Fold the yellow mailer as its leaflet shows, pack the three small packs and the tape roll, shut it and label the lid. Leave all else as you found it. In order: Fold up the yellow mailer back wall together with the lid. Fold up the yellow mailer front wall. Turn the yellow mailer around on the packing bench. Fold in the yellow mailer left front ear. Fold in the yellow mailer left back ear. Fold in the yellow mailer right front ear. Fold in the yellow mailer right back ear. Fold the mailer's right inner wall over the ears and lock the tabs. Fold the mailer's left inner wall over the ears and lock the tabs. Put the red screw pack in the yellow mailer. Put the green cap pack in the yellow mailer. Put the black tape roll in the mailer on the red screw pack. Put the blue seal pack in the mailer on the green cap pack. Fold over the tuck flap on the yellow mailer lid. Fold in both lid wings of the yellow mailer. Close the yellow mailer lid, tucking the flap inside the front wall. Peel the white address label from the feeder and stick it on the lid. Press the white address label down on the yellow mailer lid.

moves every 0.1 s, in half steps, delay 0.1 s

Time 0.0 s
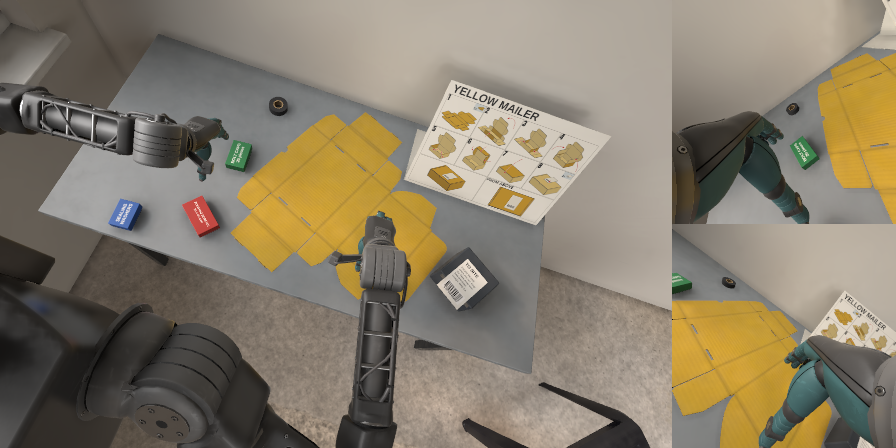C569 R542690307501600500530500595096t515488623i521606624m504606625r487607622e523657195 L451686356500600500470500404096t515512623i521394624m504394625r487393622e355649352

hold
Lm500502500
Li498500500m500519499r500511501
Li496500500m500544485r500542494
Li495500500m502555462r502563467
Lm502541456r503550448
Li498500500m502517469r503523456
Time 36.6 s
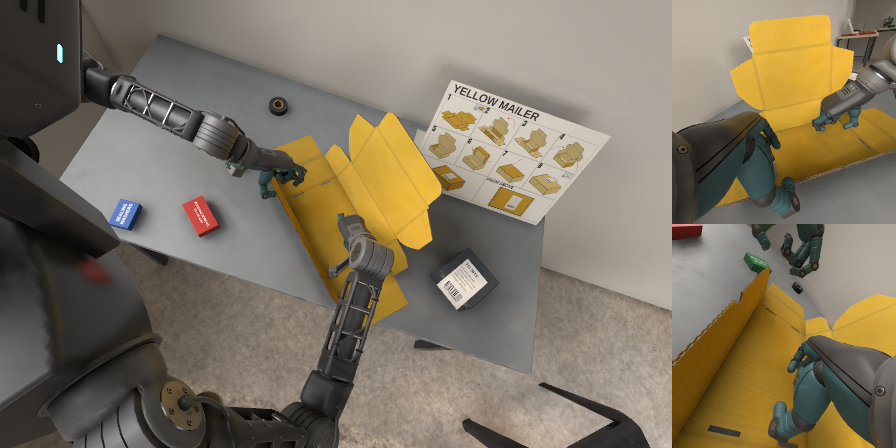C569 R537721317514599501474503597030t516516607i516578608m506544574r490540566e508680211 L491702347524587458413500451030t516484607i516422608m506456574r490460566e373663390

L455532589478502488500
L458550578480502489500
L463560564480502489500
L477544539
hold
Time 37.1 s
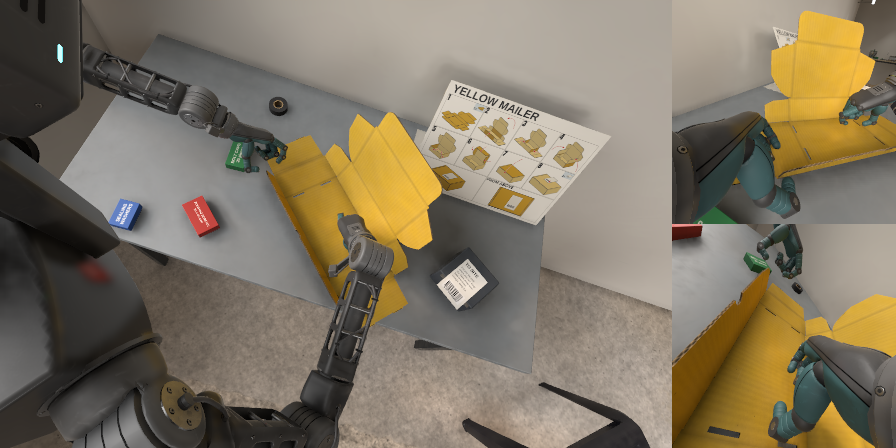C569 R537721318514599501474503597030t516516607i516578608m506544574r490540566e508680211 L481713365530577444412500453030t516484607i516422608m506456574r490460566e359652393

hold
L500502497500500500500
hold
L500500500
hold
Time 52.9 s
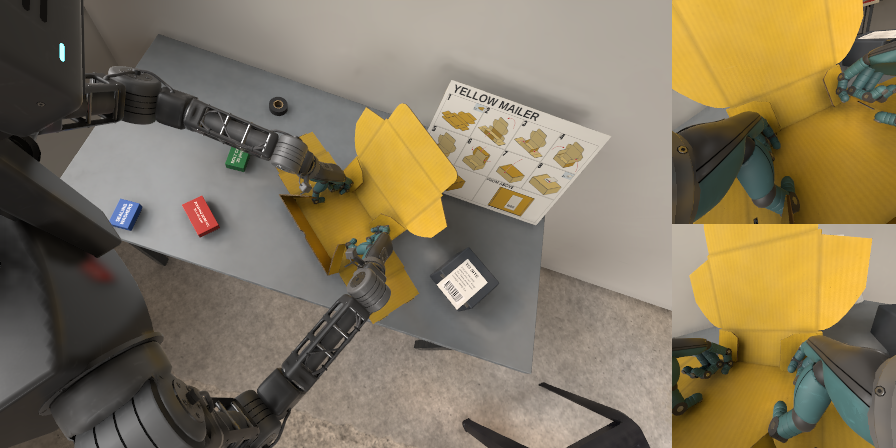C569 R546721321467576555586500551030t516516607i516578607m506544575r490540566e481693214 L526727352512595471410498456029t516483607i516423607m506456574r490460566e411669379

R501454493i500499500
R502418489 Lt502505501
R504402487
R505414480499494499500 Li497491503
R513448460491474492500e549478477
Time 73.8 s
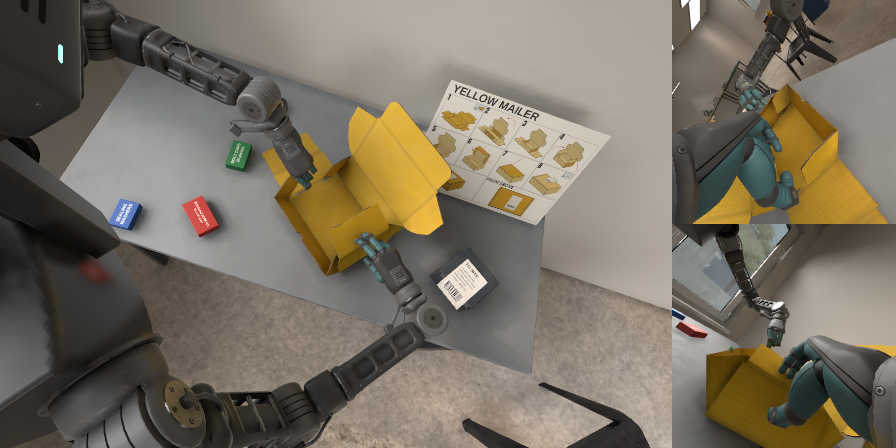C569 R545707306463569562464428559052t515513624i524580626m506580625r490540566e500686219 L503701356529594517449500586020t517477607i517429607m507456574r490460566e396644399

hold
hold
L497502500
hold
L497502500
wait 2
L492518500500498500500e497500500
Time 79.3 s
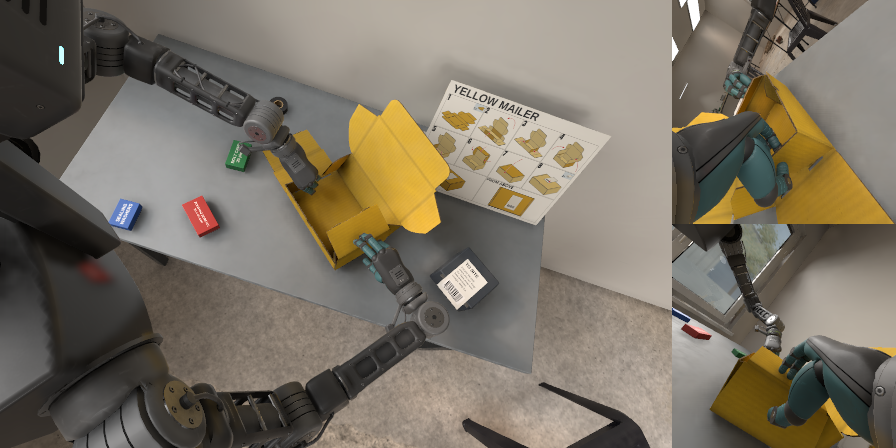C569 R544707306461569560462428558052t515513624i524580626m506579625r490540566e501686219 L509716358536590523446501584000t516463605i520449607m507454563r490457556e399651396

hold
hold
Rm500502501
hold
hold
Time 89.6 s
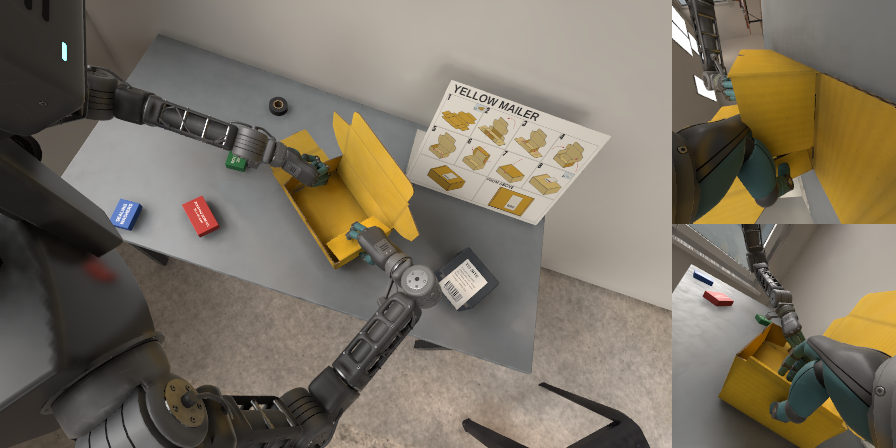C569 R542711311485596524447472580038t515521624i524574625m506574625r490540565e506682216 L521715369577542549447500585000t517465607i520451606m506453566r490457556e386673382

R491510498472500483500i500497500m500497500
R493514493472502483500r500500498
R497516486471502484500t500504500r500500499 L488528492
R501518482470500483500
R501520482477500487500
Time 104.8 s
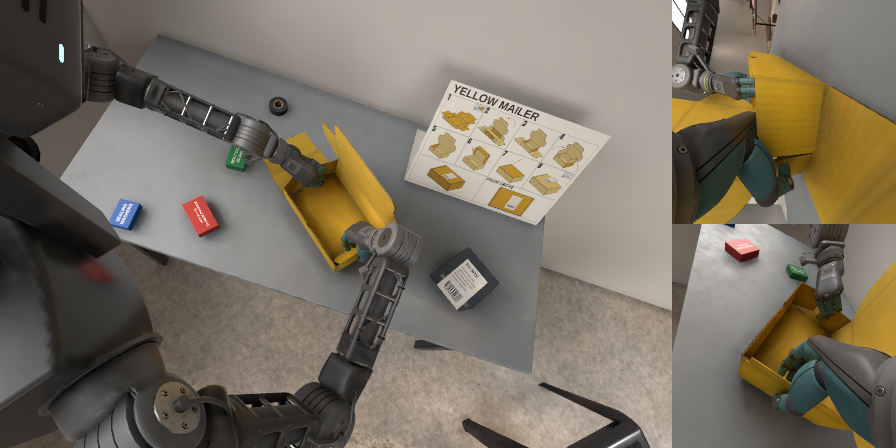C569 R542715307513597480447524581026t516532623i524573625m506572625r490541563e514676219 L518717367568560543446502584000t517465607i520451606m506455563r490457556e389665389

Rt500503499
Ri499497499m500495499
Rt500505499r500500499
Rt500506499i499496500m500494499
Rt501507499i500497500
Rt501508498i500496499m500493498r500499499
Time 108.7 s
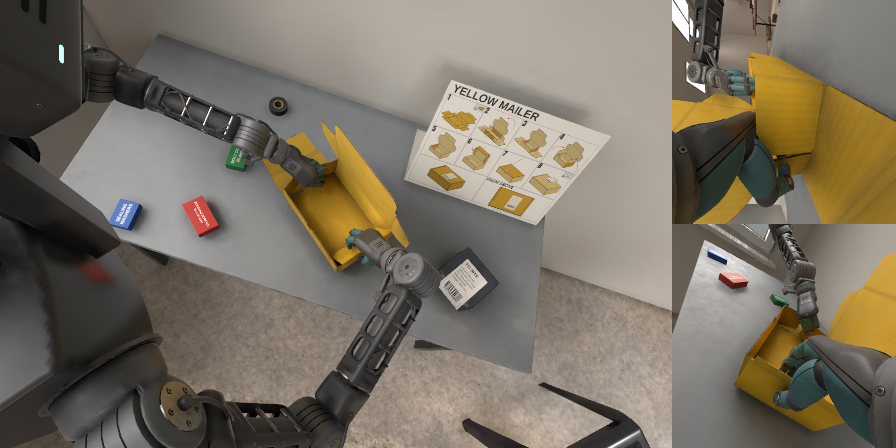C569 R542713306496600506446493584025t515535624i523574625m507575625r490541565e510679213 L518717367568560543446502584000t517465607i520451606m506455563r490457556e389665389

Rt505537479i498480495m499480493r500500497
Rt505536479m499483493r500500497
Rt505536480i498484495r500501497
hold
Rt505534481r500501498
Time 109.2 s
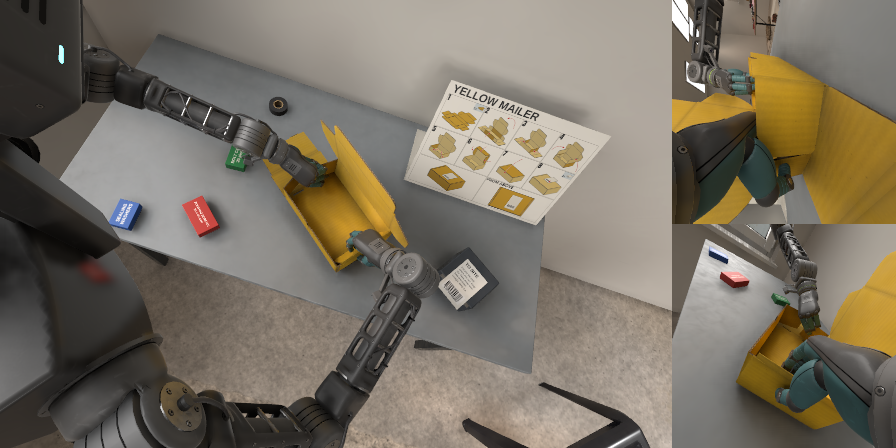C569 R542713306496600506445493584012t515541622i523568624m506568624r489543560e510679213 L518717367568560543446502584000t518465607i520451606m506455563r490457556e389665389

Rm500484494r500501498
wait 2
R499500501t505532481i499483494m499483492r500500498
hold
R499500504
R500498506
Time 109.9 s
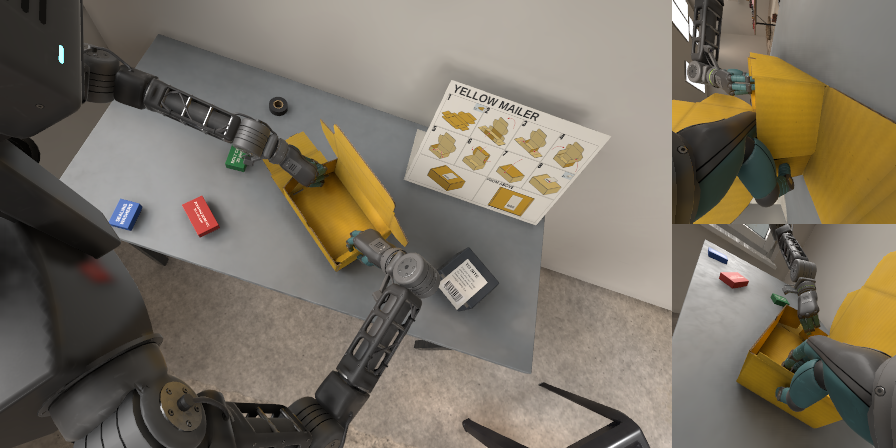C569 R542713306496600506446493584012t515542622i524568624m506568624r489544557e510679213 L518717367568560543446502584000t518465607i520451606m506455563r490457556e389665389

hold
R499500501
hold
hold
R500502503503500503500
R500504506507500504500
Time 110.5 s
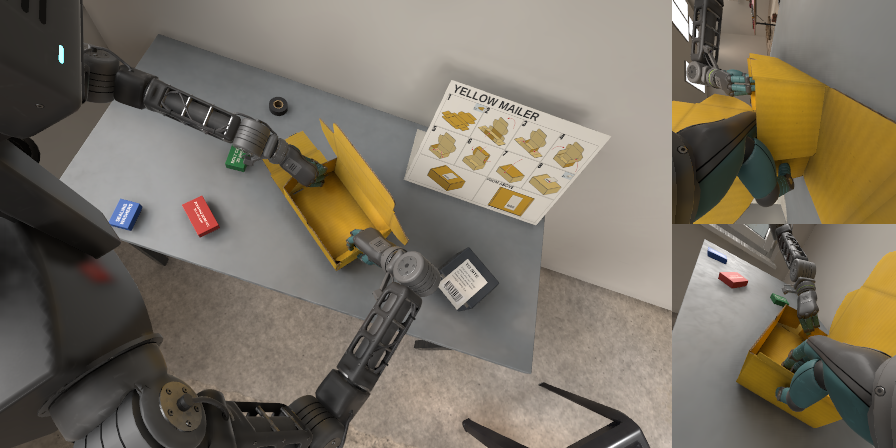C569 R543713307496600506445492583012t515542622i524568624m506568624r489544557e510679214 L518717367568560543445501584000t518465607i520451606m506454563r490457556e389665389

R500504506509500505500t504531482m500483493r500499499
R500504506510498507500
R500502506510498507500
R500506506507500507500
R497512506502500504500
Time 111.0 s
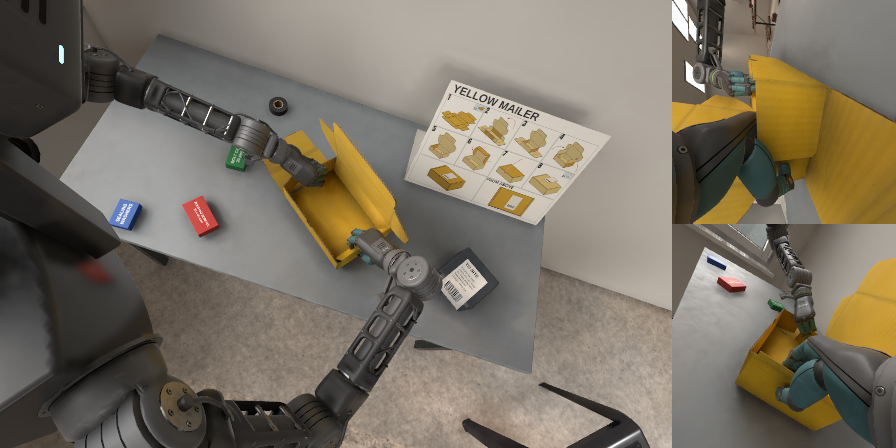C569 R543714308491599513445484582012t516541622i524567624m506568624r489544556e509679214 L518717367568560543445501584000t518465607i520451606m506454562r490457556e389665389

R499520504496500499500
R497528503493502496500
R497534503491502498500t504533480i498485495
R497536503
hold
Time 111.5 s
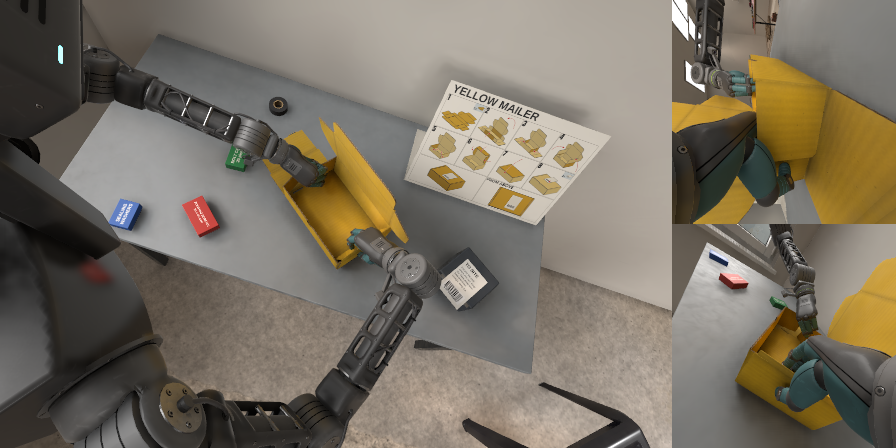C569 R543714308495599511443489581010t517541622i524567624m507567624r489544555e510679215 L518717367568560543445501584000t518465607i520451606m506454562r490457556e389665389

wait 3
R497528503
R497522503
R497516503
R497510503
R497510503502504507500
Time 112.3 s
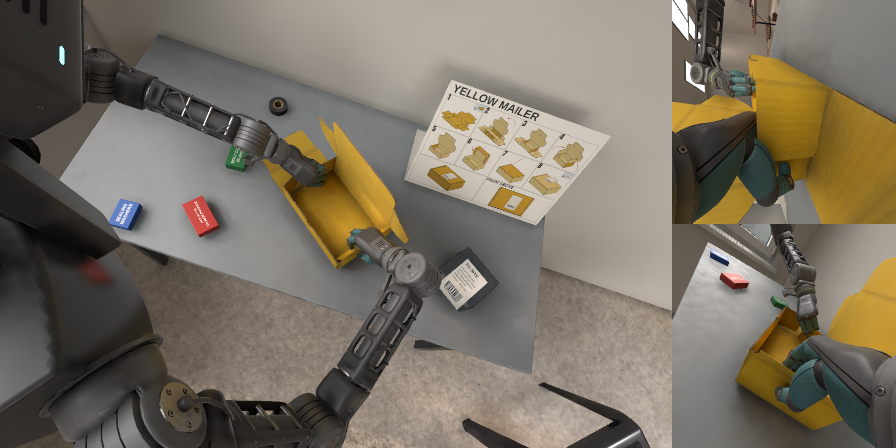C569 R543714308495599510443489582010t517542622i524567624m507567624r489544555e510679215 L518717367568560543445501584000t518465607i520451606m506454562r490457556e389665389

R499510501509504511500
R500510500513502512500 Li504517485
R500512500513502512500
R500512500513502512500
R500512500513502515500
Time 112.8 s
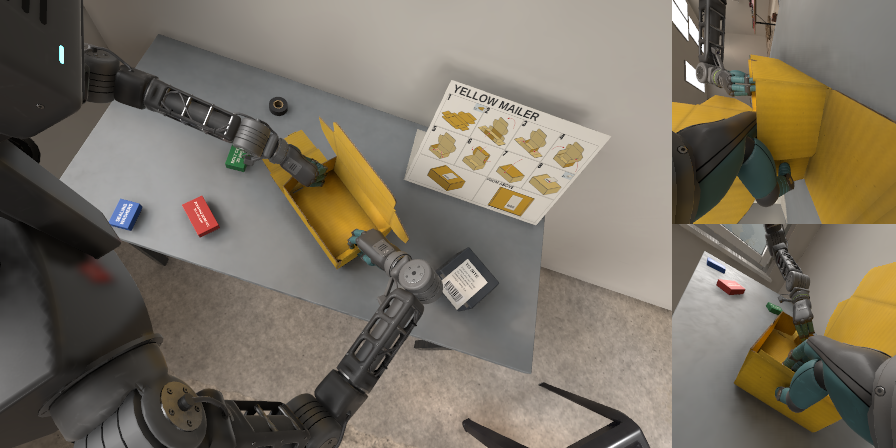C569 R543714308489598519445478580011t516541622i524567624m507567624r489544557e508680214 L518717367568560543445501584000t518465607i520451606m506454562r490457556e389665389

R500512500513502515500
R500512500513502515500
R499512501509504511500
hold
hold
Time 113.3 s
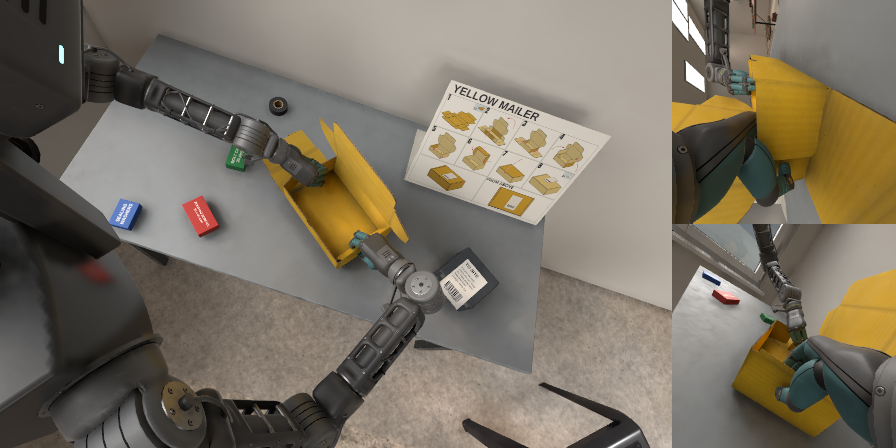C569 R543714308482594528446467578010t516541622i524567624m506567624r489544558e506681214 L518717367568560543445501584000t518465607i520451606m506454562r490457556e389665389

R497512503
R496516504
R495522506
R493528507
R492532509
R492536509
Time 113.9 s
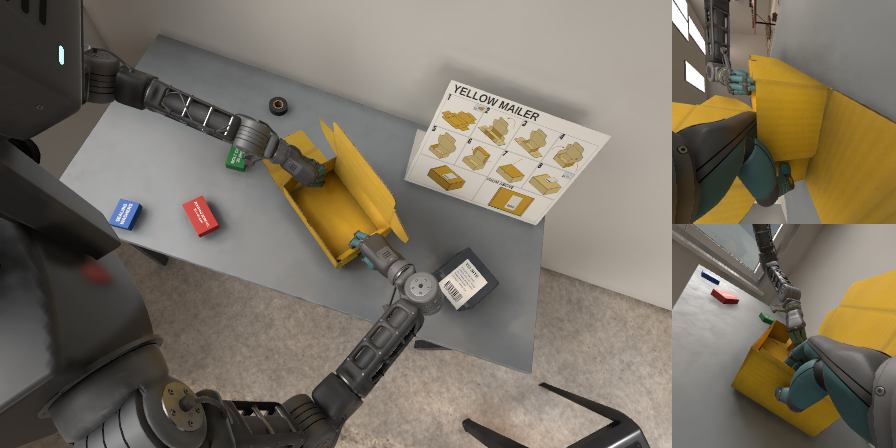C569 R543714308483594529446466577010t517541622i524566624m507566624r489545558e506682214 L518717367568560543445501584000t518465607i520451606m506454562r490457556e389665389

R490538510
R490540510496502507500
Rr501499499
R489540512492502506500
R489540512489504503500
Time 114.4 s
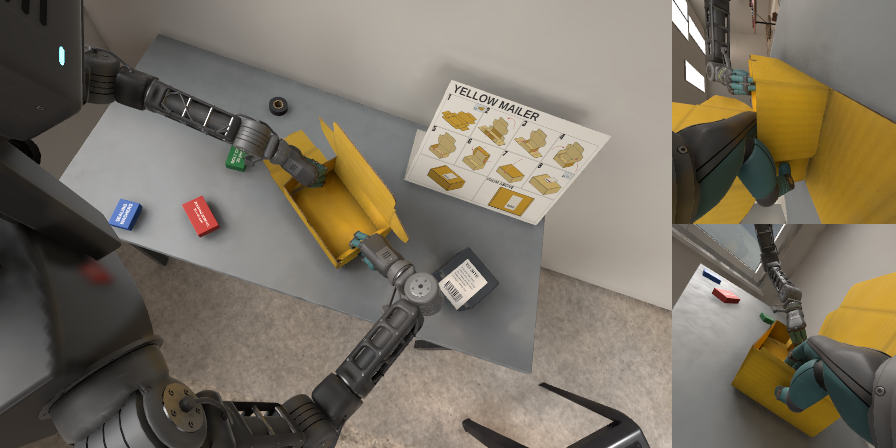C569 R544714308484594529445467577009t517542622i524566624m507566624r489545558e506682214 L518717367568560543445501584000t518465607i520451606m506454562r490457556e389665389

R489540512486504503500
R486540506486502503500
R485540505486502503500
R485542505485502502500
R485542505485502502500
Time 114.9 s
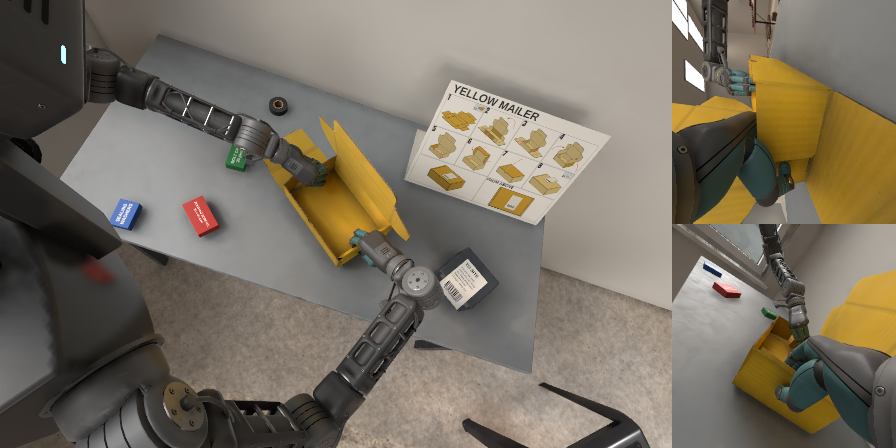C569 R544714309489596524445474579008t517543621i524566624m507566624r490545557e507681214 L518717368567560544445501583000t518465607i520451606m506454562r490457556e389665389

R485542505485502502500
R485544505485502502500
R485544505485502502500t503532482r500499499
R485544505483502501500
R485544505483502501500
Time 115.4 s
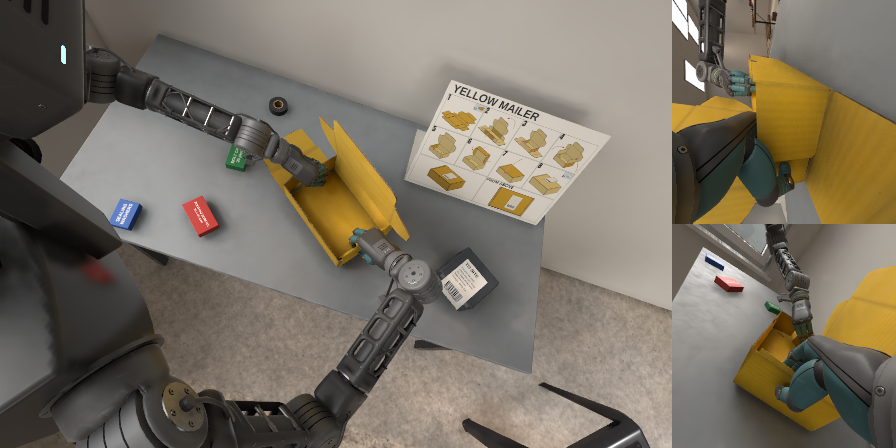C569 R544714309494598517444482581008t517542622i524565623m507565624r490544555e508680214 L518717367567560544445501583000t518465607i520451606m506454562r490457556e389665389

R485544505485502502500
R483544503485502502500
hold
hold
R485546502
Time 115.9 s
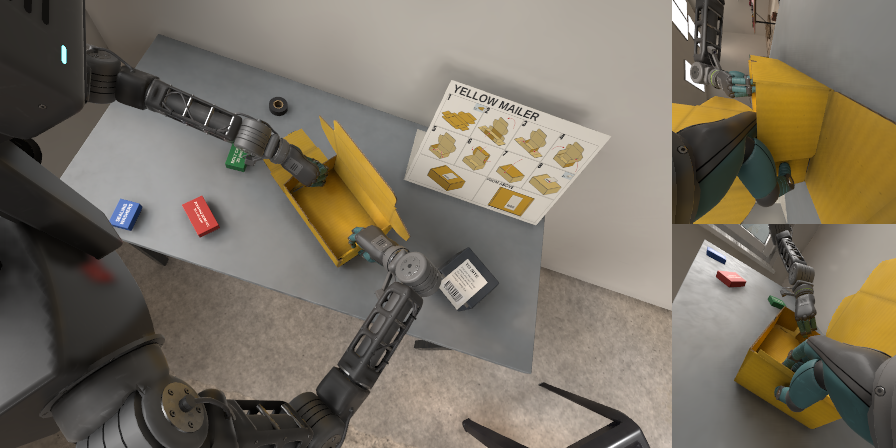C569 R544714309496599512444488582008t517542622i524564623m507564623r490543554e509679215 L518717367567560544445501583000t518465607i520451606m506454562r490457556e389665389

R485546502489502503500
R483546503486502501500
R483548503484500499500 Lt502477484i504518484
R483546503484500499500
R485546505484502499500
R486546503484502499500m499489496
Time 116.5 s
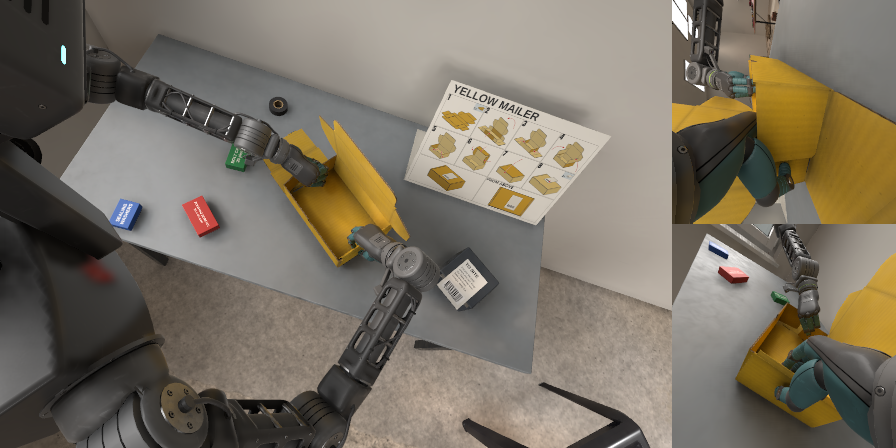C569 R544714309500600506443495582007t517542622i524563623m507564622r490543554e511678216 L518717367567560544445501583000t518465607i520451606m506454562r490457556e389665389

R486548503484502499500
R486548503486502498500
R486546503486502498500
R486546503484500496500
R486546503484500496500
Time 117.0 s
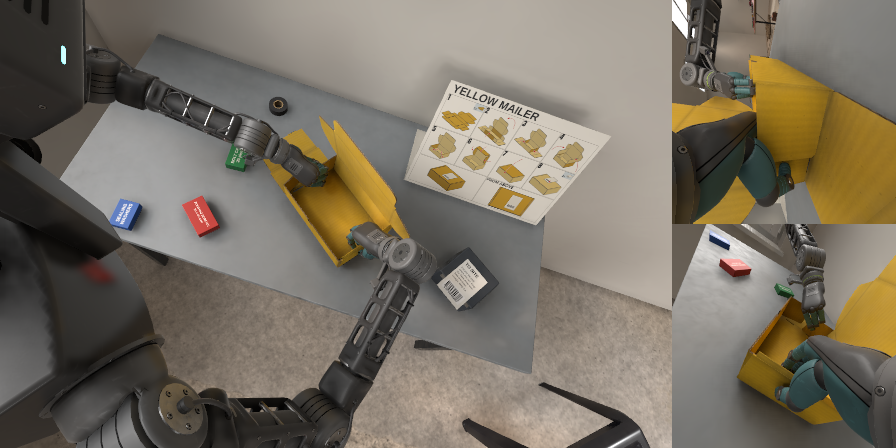C569 R544714309504600497444505583006t517541622i524563622m506563622r490544554e512677218 L518717367567560543445501583000t518465607i520451606m506454562r490457556e389665389

R486548503486502498500
R485546502490502499500
R486546501
hold
R487546499
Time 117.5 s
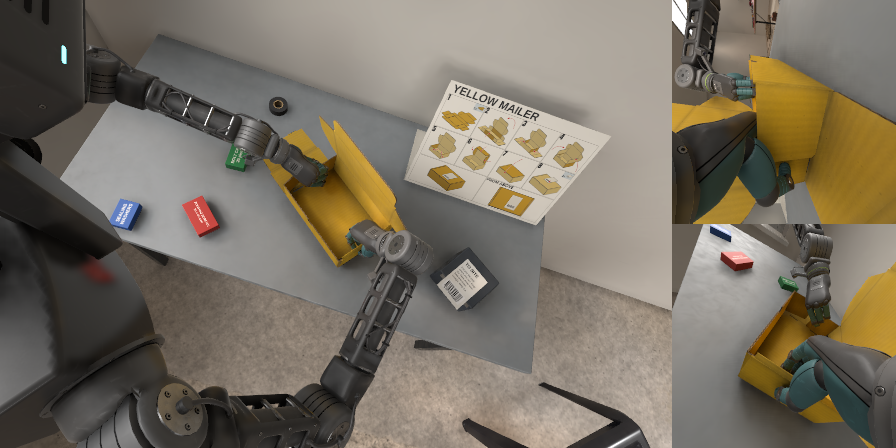C569 R544715310508599492444511582006t517540622i523561622m506562621r490544554e513677219 L518717367567560543445501583000t518465607i520451606m506454562r490457556e389665389

hold
R487548499
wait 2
R487546499496500504500
R489546498502500507500
R489546498505502510500
R487546496506502511500
R490548496506502511500
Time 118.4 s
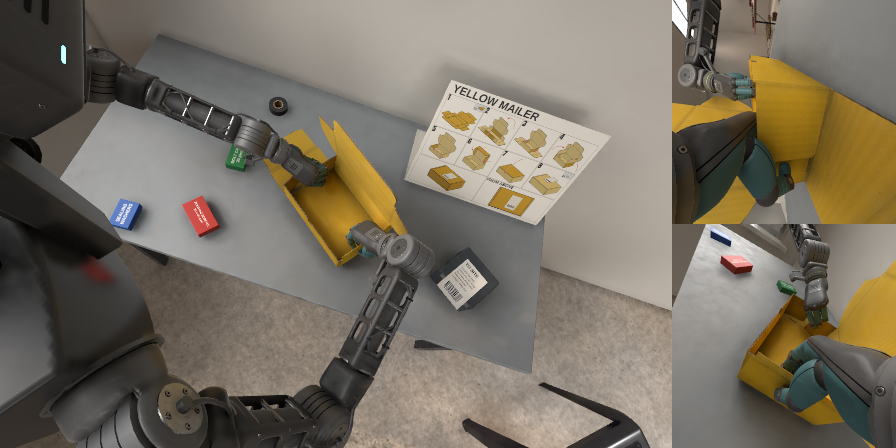C569 R544715310504600498444504582007t517540623i523561622m506561622r490544555e512678218 L518717367567560543445501583000t518465607i520451606m506454562r490457556e389665389

R490546496508502512500
R490548496508502512500
R490548496506502514500
R491546495508504515500t504536479
R491546495508504515500
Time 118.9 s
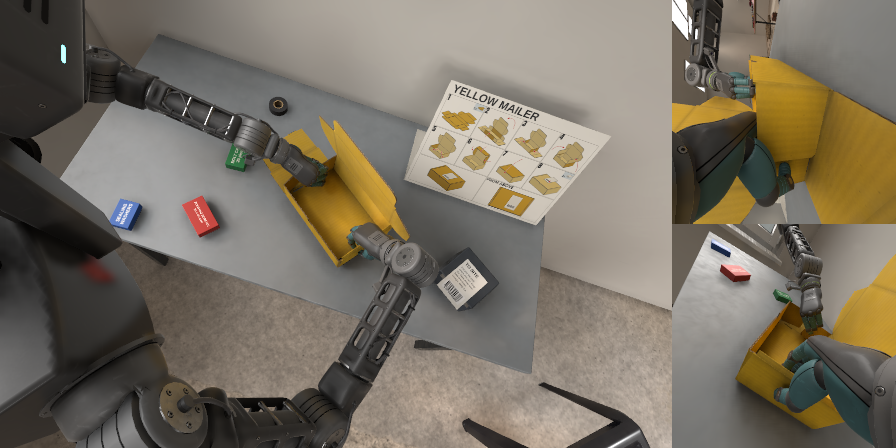C569 R543714310499600507442494582007t517539623i523561622m506561622r490545557e511678216 L518717368567560543445501584000t518465607i520451606m506454562r490457556e389665389

R491548495508504515500
R491548495508504518500
R491548495508506518500r500499499
R491548495508506518500
R493548493509506519500r500499499
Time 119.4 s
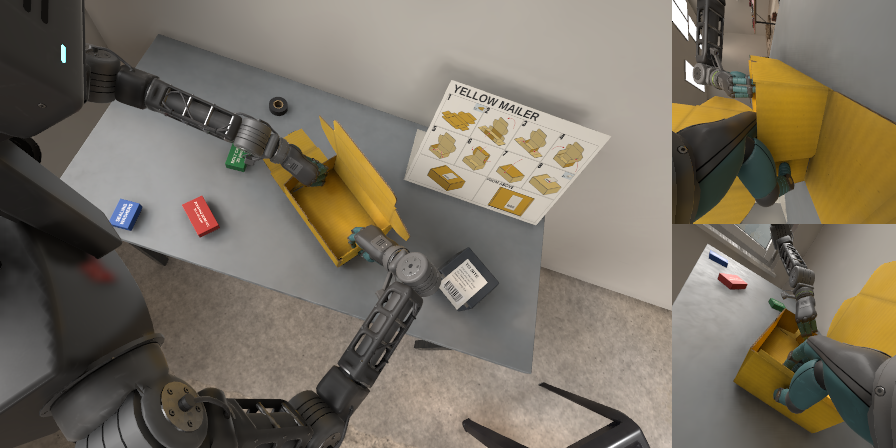C569 R543714310493599516443483580008t517538623i523561623m506561623r489546559e509680215 L518717368568560543445501584000t518465607i520451606m506454562r490457556e389665389

R491548495509504519500
R491550495505504518500r500498499
R490550496501506517500r500498499 Lt502477485i505518483
Rr500498499
R489548498r501499499
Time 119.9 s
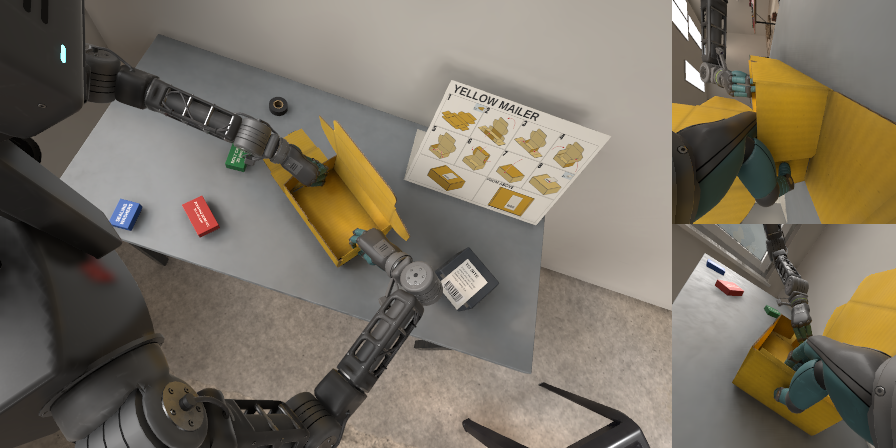C569 R544714310489597523443475579007t517539622i523561623m506561623r489547561e508680215 L518717368567560543445501584000t518465607i520451607m506454562r490457556e389665389

Rt504535480
Rr501499499
hold
Rt504535480
Rr500498499
hold
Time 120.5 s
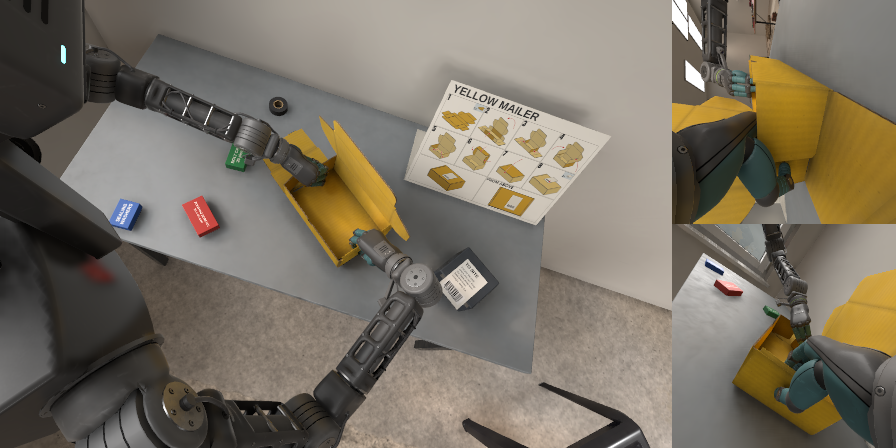C569 R544714309489596524444474579006t517540622i523561623m506561623r489548562e507681214 L518717368567560543445501584000t518465607i520451607m506454562r490457556e389665389

hold
R489544498490504510500
R489534498488504508500
R490526496485504508500
R491520498483502506500
R491518498485502505500m499491495
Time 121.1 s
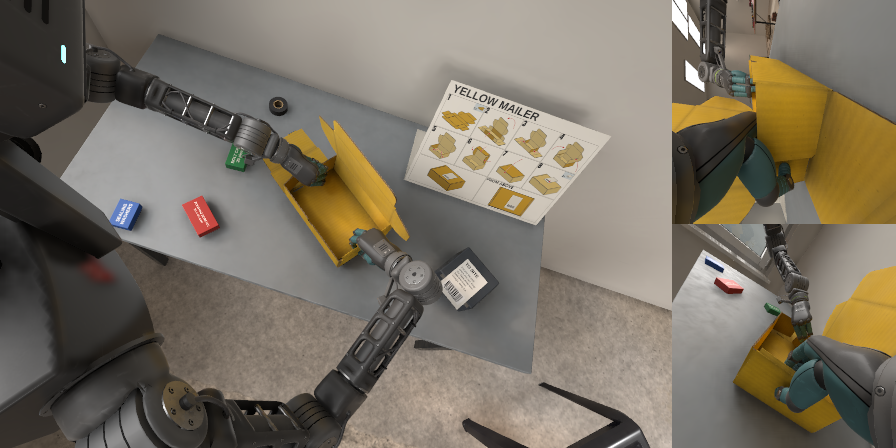C569 R544714309491598518444480580006t517541622i523562623m506562623r489547561e509680214 L518717368567560543445501584000t518465607i520451607m506454562r490457556e389665389

R491516498486502503500
R491514498487502502500
R491514498487502502500r501499499
R491514498487502502500
R491514498487502499500r500499499
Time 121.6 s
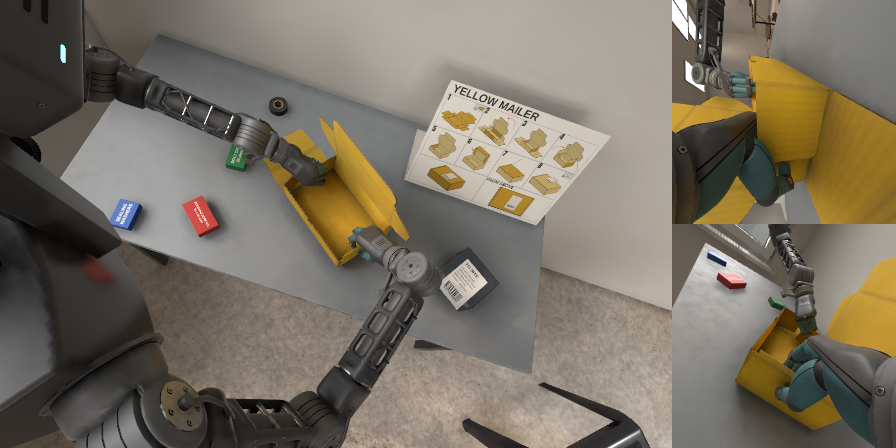C569 R544714309495599510444489582006t516541622i523562623m505562623r489546560e510679215 L518717368567560543445501584000t518465607i520451607m506455562r490457556e389665389

R491516498489502500500r500498499
hold
R493514496r500499499
Rr500499499
hold
hold
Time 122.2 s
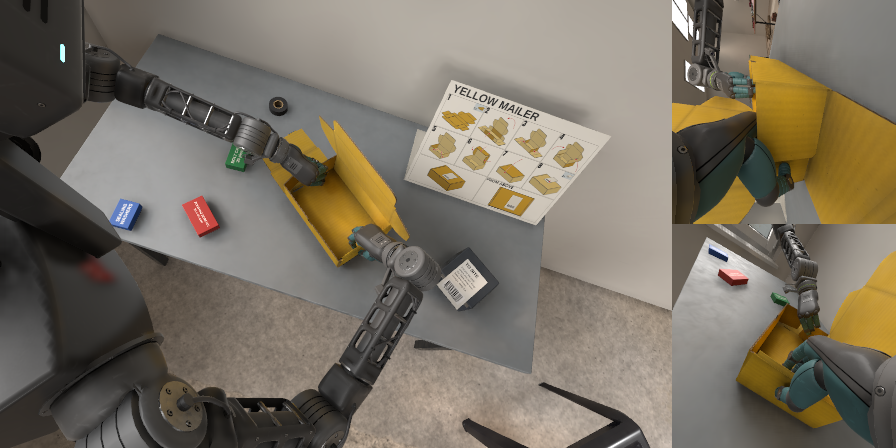C569 R544714309497600506443493582006t516541622i523561623m505562622r489546559e511678216 L518717368567560543445501584000t518465607i520451607m506455562r490457556e389665389

R493516493
R493518493500502506500
R493520493
R493522493499502507500
R493524493499502507500t504534480
R493526493500504508500
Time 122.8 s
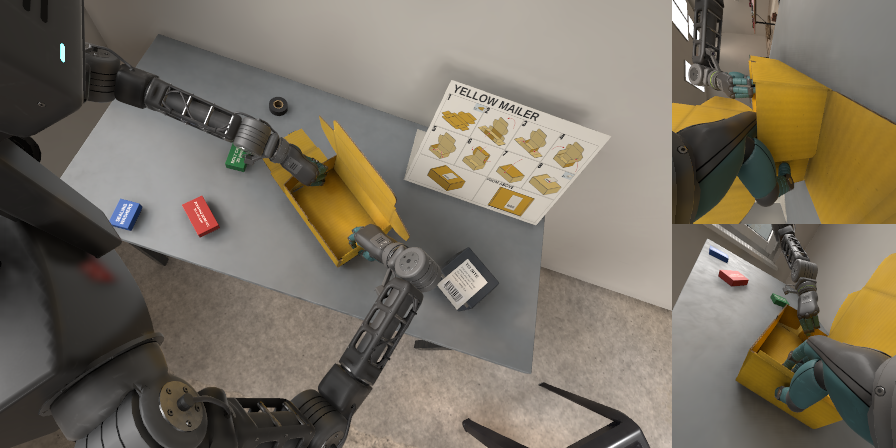C569 R544714309496600508443491582006t516541622i523561623m505561622r489546559e511678216 L518717368567560543445501584000t518465607i520451607m506455562r490457556e389665389

R493528493
R493530493499504507500
R493532493499502507500 Lt502478485i505518482
R493534493499502510500
R493536493499504510500
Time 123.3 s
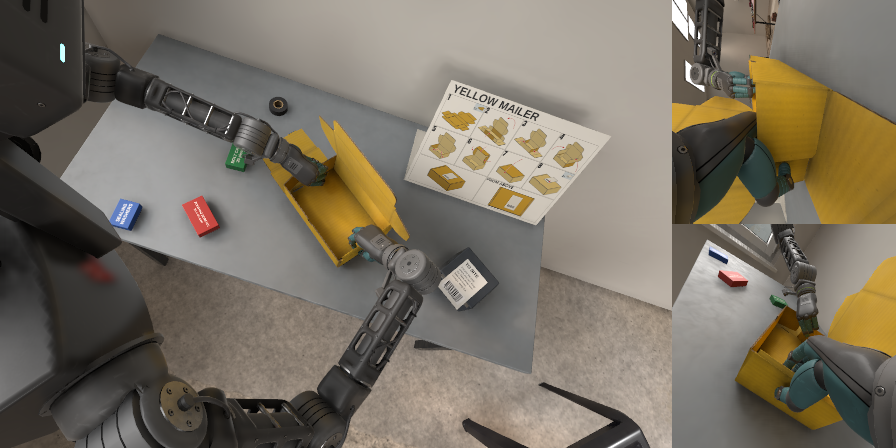C569 R544714309496599511443489581006t517541622i523561623m505561622r489546559e510679215 L518717368567560543445501584000t518465607i520451606m506455562r490457556e389665389

R493538493
R493540493498504509500
R493542493498504511500
R493544493498504511500
R493546493498504511500
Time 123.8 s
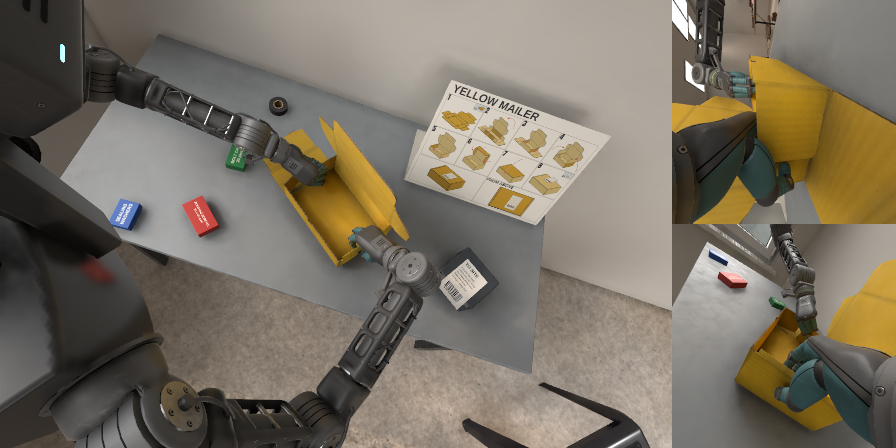C569 R544714310495599513443486581006t517540622i523561623m505561622r489546559e510679215 L518717368567560543445501584000t518465607i520451606m506455562r490457556e389665389

R493550493
hold
R491550492495506512500r501498499
hold
hold
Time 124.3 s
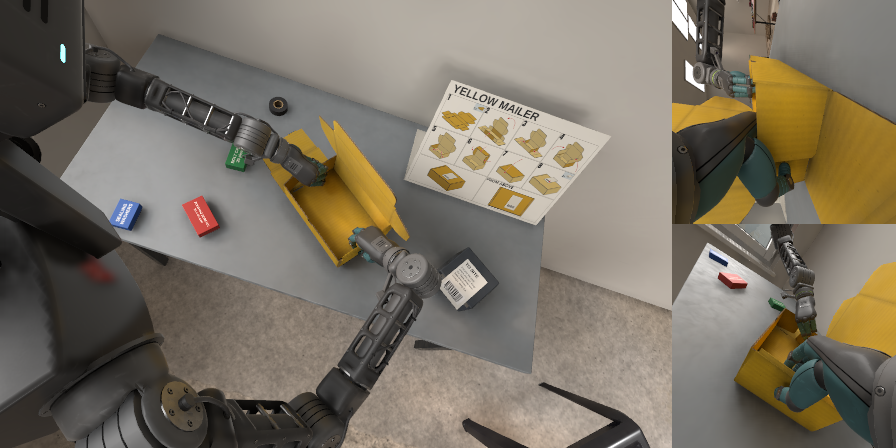C569 R544714310495599515443485581006t517540622i523561622m505561622r489546560e509679215 L518717368567560543445501584000t518465607i520451606m506455562r490457556e389665389

R493550493495504512500r500499499 Lt501483490i504515487
L494504500500498503500t500494497i501506496
Lt500501500i500499500
L493502502499498501500t500503500i499497501
L494500503499496501500t500505500i499495501
L494500503500496503500t499516498i497480500m500502504r500502504
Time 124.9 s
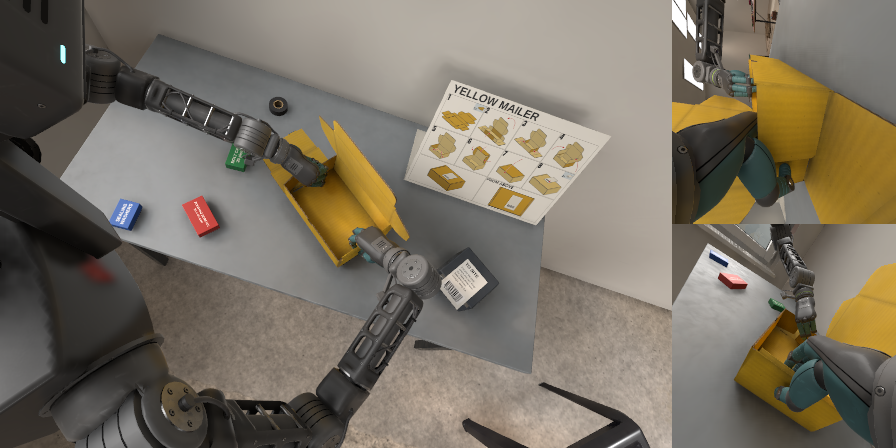C569 R544714309495599516442484580005t517541622i523561622m505561622r489547560e509679215 L518717368566561544444501583000t518467608i519449607m506455563r490457556e389665388

L496498502500498503500t498520502i497477500m500503507r500503506
L496494504499498504500t498515503i497479500m500500509r500502508
L499476507491498513500t499504499m500500508
L500458506484500523500m500500507r500500504
L502444507480500531500t500498498m500499508
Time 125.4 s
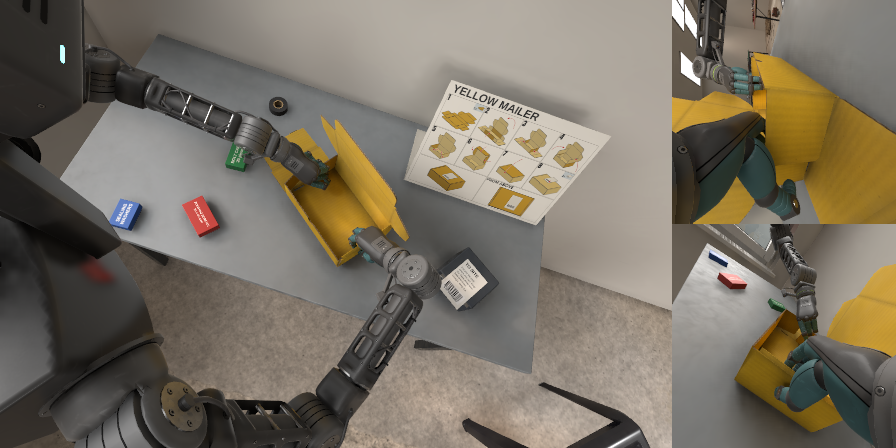C569 R544714309495599516443484580004t517541622i523561622m505560622r489546560e509679215 L518714368561567543442501581030t516485608i516423607m506457572r490460564e392660392

L497444503479500532500m500498507
Rr500498499 L492458485477502531500m500499501
L487474467477502531500m500500497
Rt503532481r500499499 L485484454479502532500m500501496
Rr500499499 L485484451480500531500
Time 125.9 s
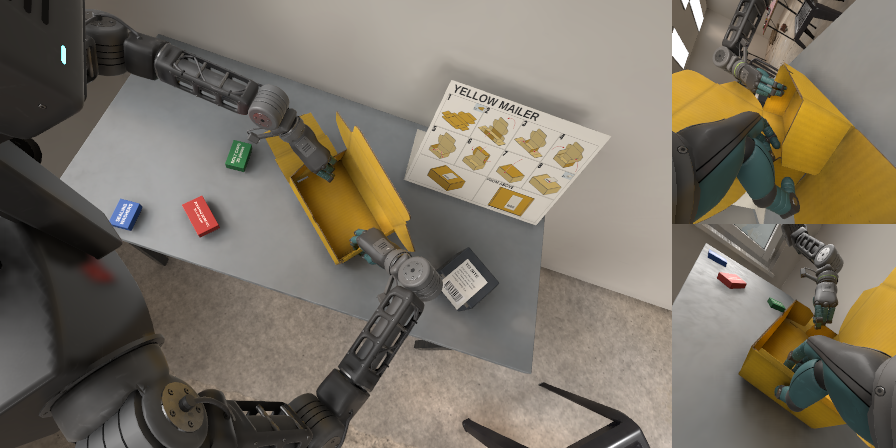C569 R545715309494599515444484581003t518542622i523561622m505560621r489544556e509679215 L517704363540587527442501582030t516484607i516422607m506456576r490460566e401649396

L484488450480500531500
R484544499 L483492451480500531500e537490493
L486498465487500520500t503500500
L488502486t504500500
Lt505500500
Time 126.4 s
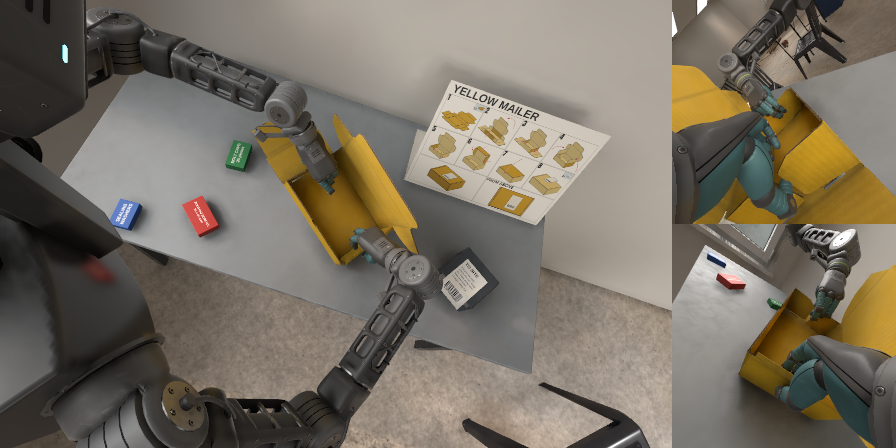C569 R544715309493599515443484581003t517542622i523560622m505561621r489544555e509679215 L515701353520597513442501582029t513483607i516422607m506456575r490460566e409647394

hold
Lt502501500
Lt512496503i500494502m500500504r500500501
Lt538478502i501474508m499494525r500503513
Lt554457493i503449499m497454550r497479545
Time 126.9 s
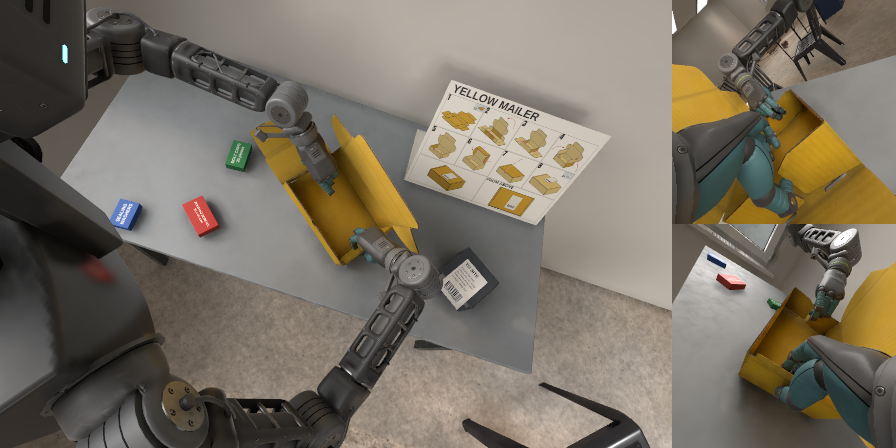C569 R544715310493599515443484581004t517542622i523560622m505561621r489544556e509679215 L515700353520597513442501582027t524477610i516413612m506457583r490461569e409647394

Lt548442477i509447489m498401529r494429549
Lt518439466i508468487m499399497r493398517
Lt495455470i507487491
L493504496t486474482i504493493
Lt485489494r500490491
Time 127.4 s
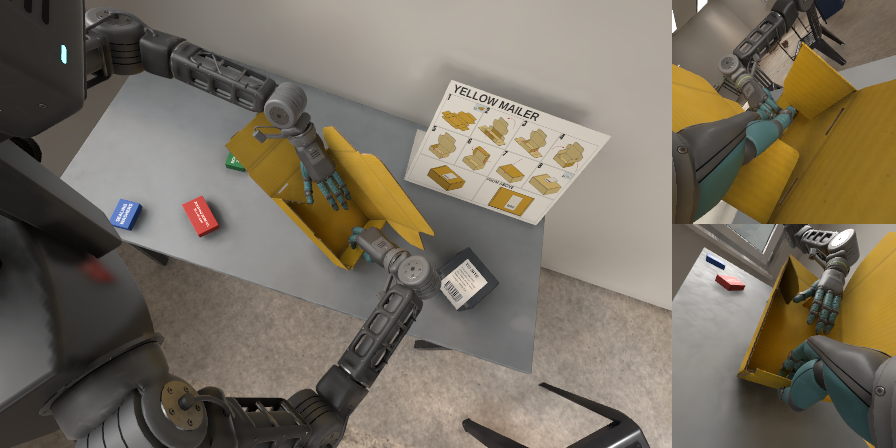C569 R544716310490598516444481581006t513543621i523561621m505568623r489543555e509680216 L514701352520597513442501581029t560398574i526359600m504348603r483361604e408648394

Lt491496500r500494494
Lt494499502
Lt501501501
hold
Lt503501500r500500499
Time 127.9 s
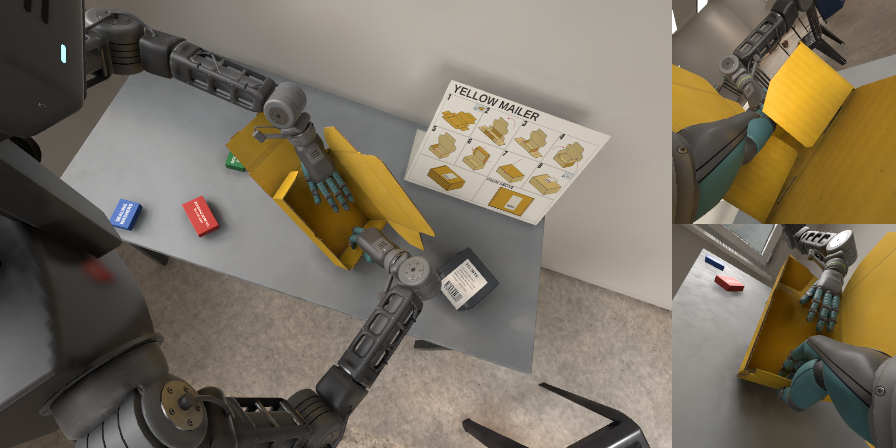C569 R544716310490598516444481581006t513543621i523561621m505568623r489544555e509680216 L514701353520597513442501581029t553395575i527356597m504347602r483355598e408648394

Lt502501500
Lr500500499
hold
R491532489492502500500 L496500499
R494528486496502502500 L496492499
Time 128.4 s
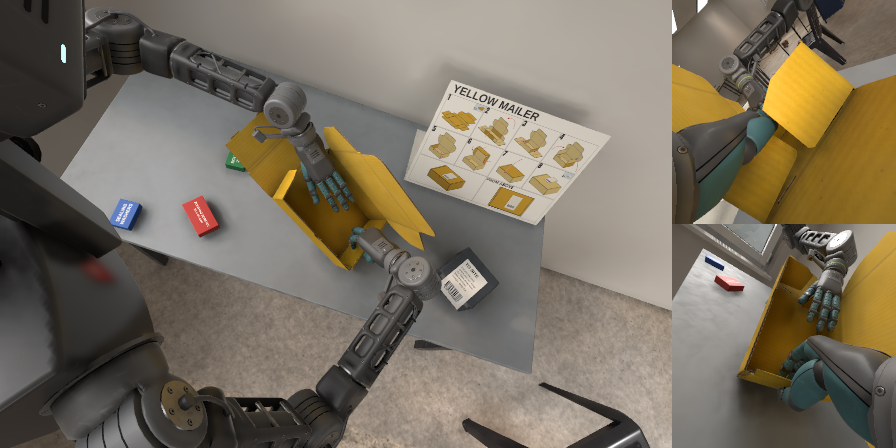C569 R544716310490598516444481581006t513543621i523561621m505568623r489544555e509680216 L514701353520597513442501581030t555396575i527356597m504347602r483355597e408648394

R494524483497504503500 L496484499r500500501
R496520480499504504500 L496480496
R496516480500504506500 L496480496
R498512482502504504500 L497480497
R498506485502502504500 L499482499
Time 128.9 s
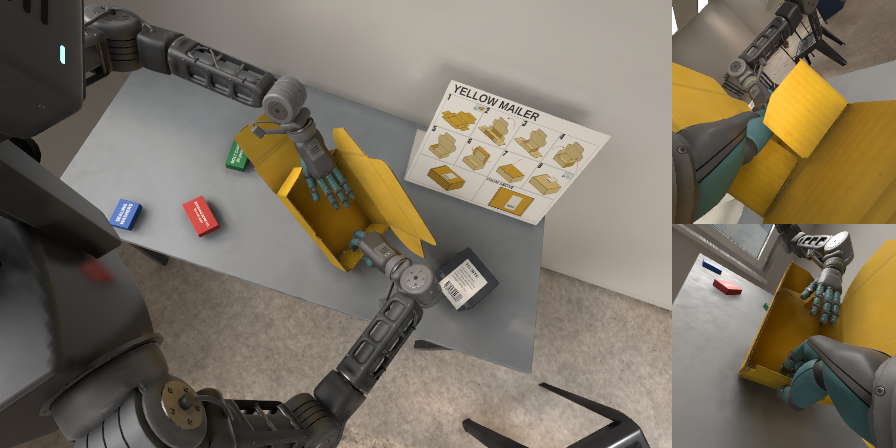C569 R544717308486597521447475581006t514544621i523561622m505568623r489543555e507681214 L514696353520597513442501581030t555396575i527356597m504347602r483355598e408646395

R501502487503502503500 L499490499
R504500487504502504500t506532481i498488497m500483493
R505496488506504505500
R504494490506504505500
R502492491506502505500t505533480i499487495m501486494
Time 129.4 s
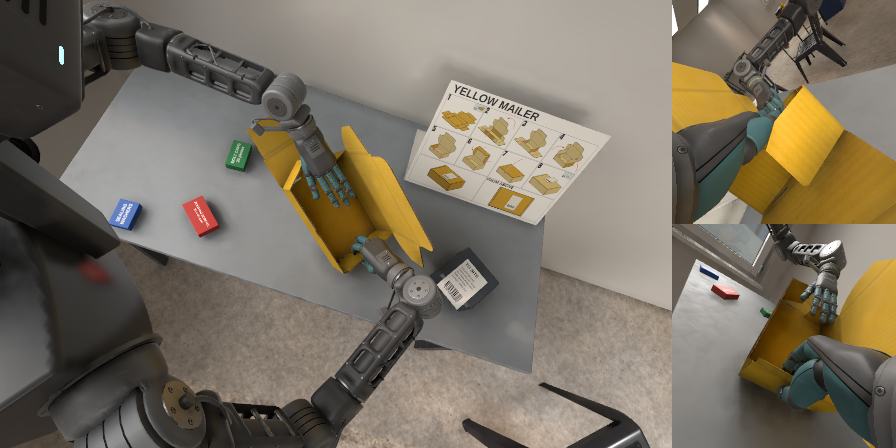C569 R544715305484595527450469581004t515544622i522562623m505564623r489544555e506681211 L514694353520597513442501581030t555396575i527356597m504347602r483355598e408645395

R504492493506502505500
hold
hold
Rt503532481i498485495m499488495
hold
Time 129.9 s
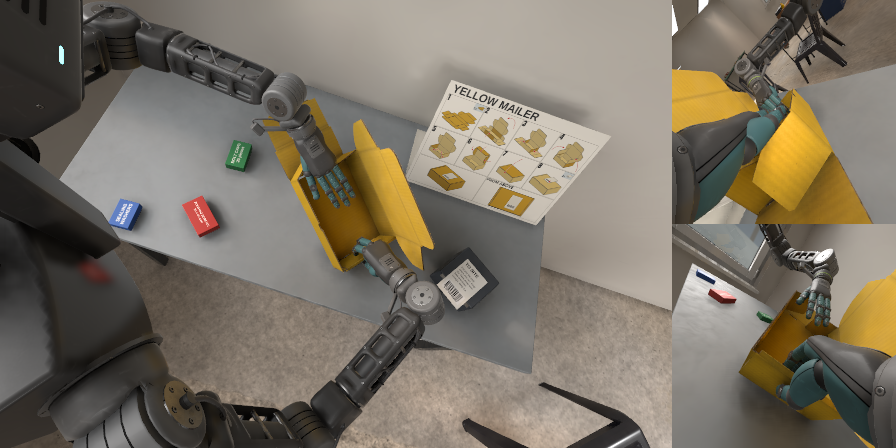C569 R545714304482594529451466580003t516545622i523563623m507563623r489544556e506681211 L514694353520597513442501581030t555396575i527356597m504347602r483355598e408645395

hold
L500500500
R501502499
hold
Rt502531481i498484494
hold
